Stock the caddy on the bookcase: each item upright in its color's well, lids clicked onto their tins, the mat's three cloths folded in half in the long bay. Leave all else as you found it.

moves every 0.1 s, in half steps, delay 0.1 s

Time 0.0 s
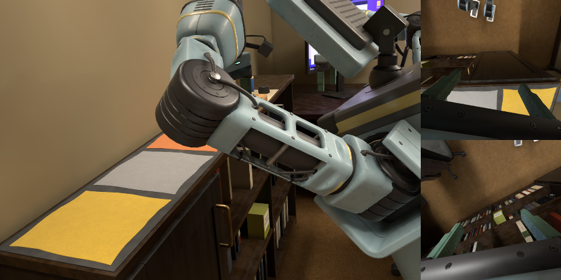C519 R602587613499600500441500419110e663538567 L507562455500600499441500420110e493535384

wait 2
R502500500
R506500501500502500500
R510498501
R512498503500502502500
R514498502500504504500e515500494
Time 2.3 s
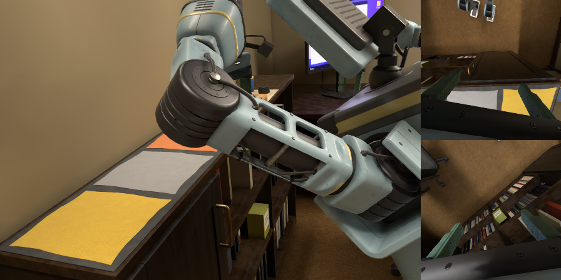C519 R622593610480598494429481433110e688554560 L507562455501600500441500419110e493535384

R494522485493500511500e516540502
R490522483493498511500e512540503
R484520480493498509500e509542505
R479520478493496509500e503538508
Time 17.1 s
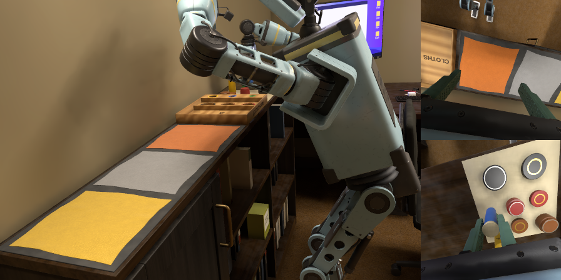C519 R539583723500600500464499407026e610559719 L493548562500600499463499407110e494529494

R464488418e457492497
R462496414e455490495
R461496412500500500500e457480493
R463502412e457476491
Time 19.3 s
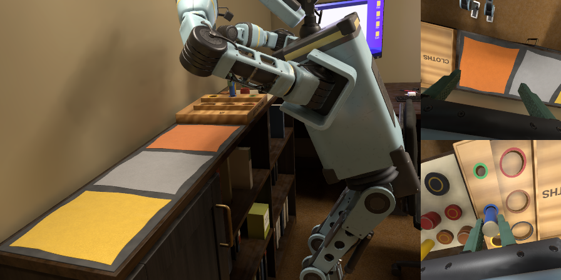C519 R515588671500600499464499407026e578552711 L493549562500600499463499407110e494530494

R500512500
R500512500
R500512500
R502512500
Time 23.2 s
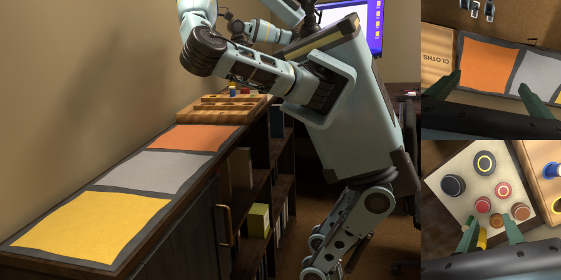C519 R528584714500600500436500424044e600554718 L493549562500600499463499407110e494530494

R521514576502516500497
R519526560500514500500
R512532537500510500500
R504530516
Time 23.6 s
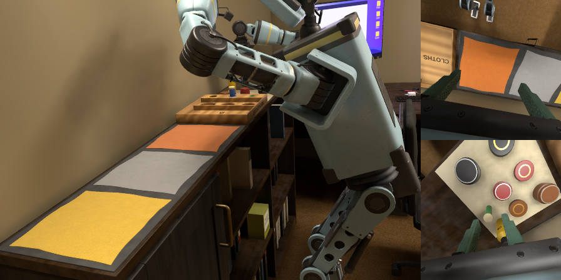C519 R532588727500600500428500431041e605557719 L493549562500600499463499407110e494530494

R498518502
hold
hold
hold
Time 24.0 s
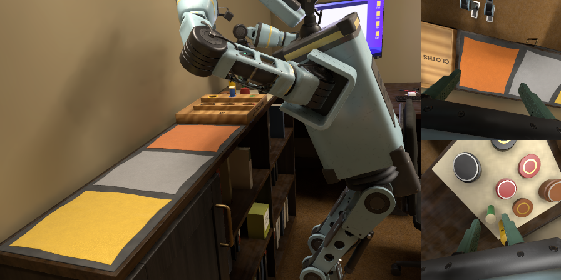C519 R532591728500600500428500431041e605558719 L493549562500600499463499407110e494530494

R500508500
R500518500
R502530500
R502534502
R502530502
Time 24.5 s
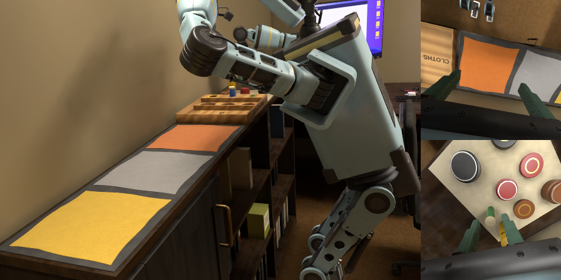C519 R532595727500600500428500431041e606559719 L493549562500600499463499407110e494530494

R500520500
R500510500e502496500
hold
hold
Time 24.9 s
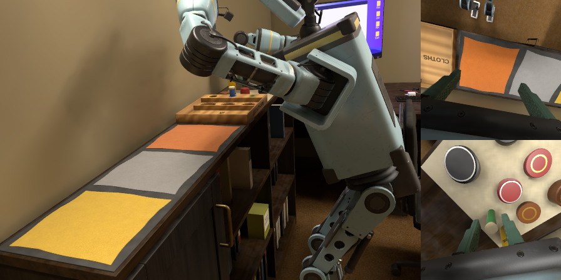C519 R532599728500600500428500431041e607559719 L493548562500600499463499407110e494529494

hold
R500500500500500500497
hold
R500500500500500500497
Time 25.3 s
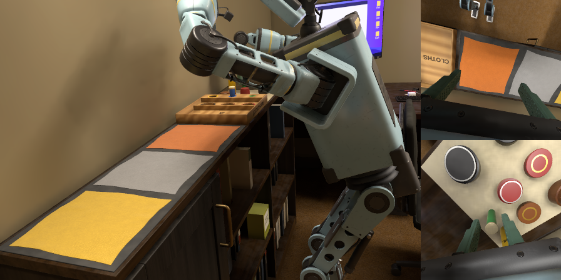C519 R532599728500600500428500431038e607559719 L493549562500600499463499407110e494529494

hold
R500500500500500500497
hold
R500500498500500500497
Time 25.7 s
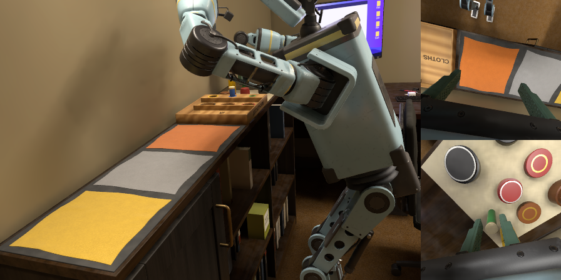C519 R532599728500600500428500431033e607559719 L493549562500600499463499407110e494529494

hold
R500500500500500500497
hold
R500500500500500500497
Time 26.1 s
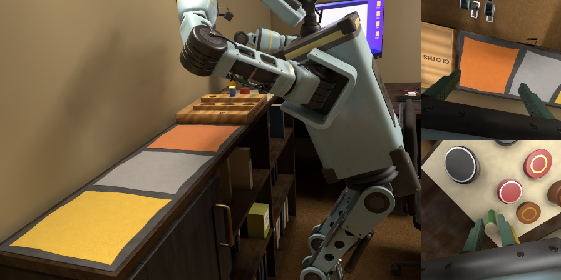C519 R532599728500600500428500431027e607559719 L493549562500600499463499407110e494529494

hold
R500500500500500500497
hold
R500500500500500500497
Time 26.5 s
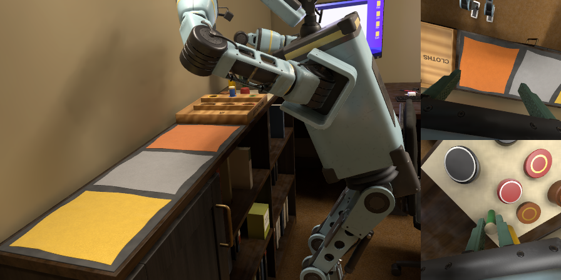C519 R532599728500600500428500431020e607559719 L493549562500600499463499407110e494529494

hold
R500500500500500500497
hold
R500500500500500500497
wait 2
R500484500
R498464500
R500442496
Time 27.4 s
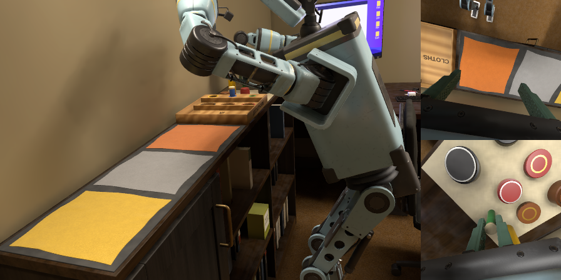C519 R532597728500600500428500431019e606559719 L493549562500600499463499407110e494529494

R501434488
R502446462
R504468435
R507486421500498500500
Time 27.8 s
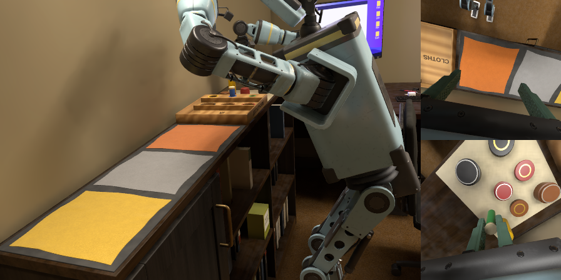C519 R532585722500600500428500431019e605556719 L493549562500600499463499407110e494529494

R506496417e502490500
R506500415
R508500414
R506498413
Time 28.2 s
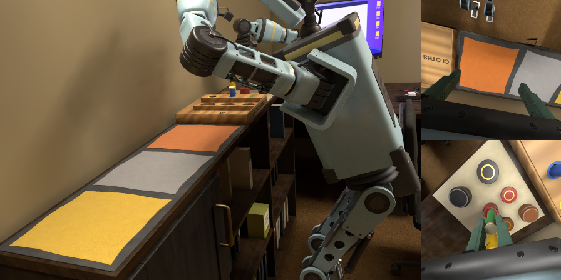C519 R534584704500600501428500430019e605554719 L493549562500600499463499407110e494529494

R506500415
R506500415
R506500415
R506498415
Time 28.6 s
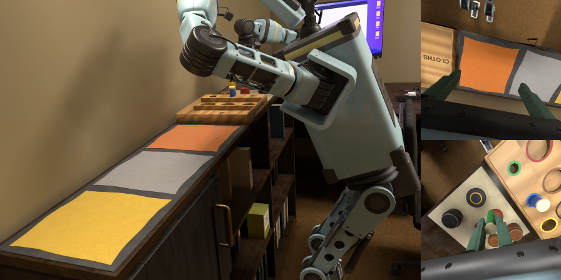C519 R535584685500600501428500430019e599553718 L493549562500600499463499407110e494529494

R506500417e465480490
R507504421e467480490
R506508431e467488490
R503516455e475500493
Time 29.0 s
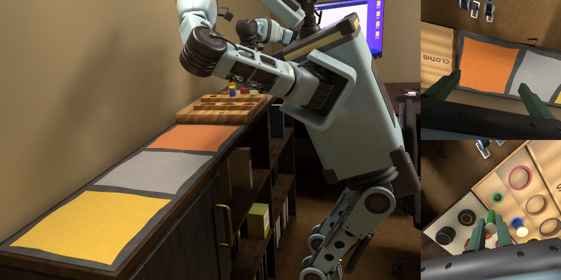C519 R536584668500600500428500430019e592550716 L493549562500600499463499407110e494530494

R502522480
R501516494
hold
R500500500
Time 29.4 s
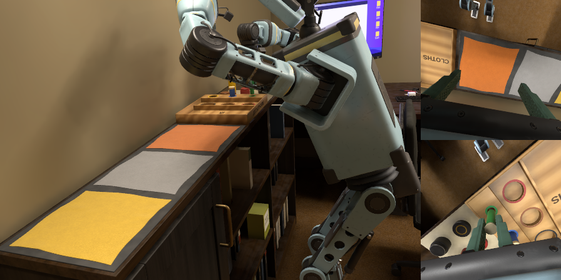C519 R536588663500600500428500430019e590551715 L493549562500600499463499407110e494530494

hold
hold
R500504500
R500508500
R500512500
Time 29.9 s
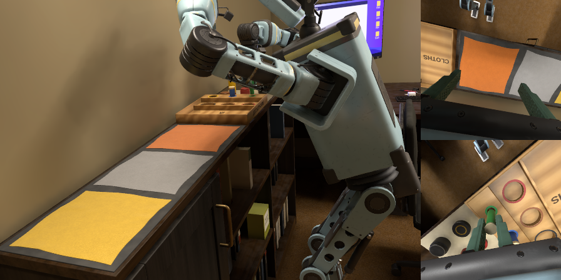C519 R536588663500600500428500430019e590551716 L493549562500600499463499407110e494530494

R500512500
R500512500
R500512500
R500512500
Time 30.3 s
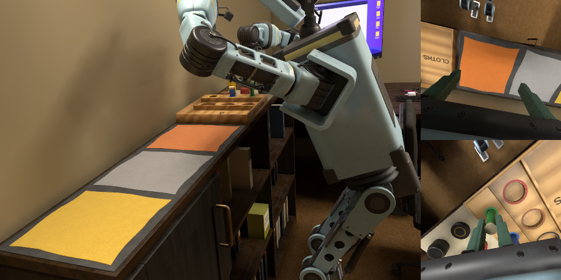C519 R536591663500600500428500430019e590553716 L493549562500600499463499407110e494530494

R500510500
R500510500
R500512500
R500512500
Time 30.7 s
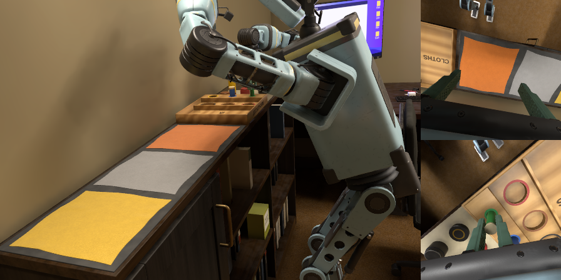C519 R536593663500600500428500430019e591554716 L493549562500600499463499407110e494530494

R500512500
R500512500
R500512500
R500510500
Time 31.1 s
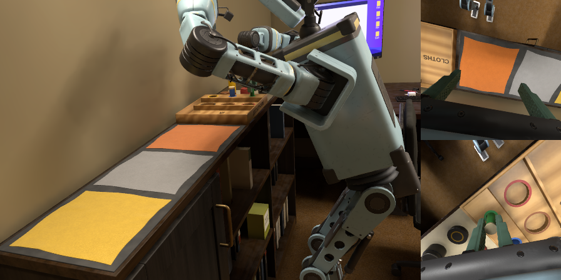C519 R536596663500600500428500430019e591555716 L493549562500600499463499407110e494530494

R500510500
R500510500
R502510500
R502510500
